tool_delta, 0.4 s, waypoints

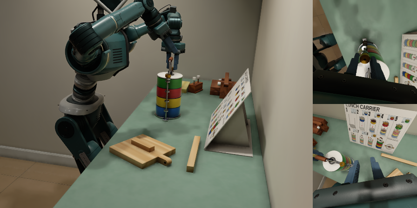R 74 230 1354, 57 80 19, 31 0 -95, 30. L 92 365 1638, 0 100 0, 79 0 -61, 30. Base. Camera 590, 1 32 95, 100 -4 0

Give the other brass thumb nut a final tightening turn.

R500500500 L500500500500500500487 B500500500
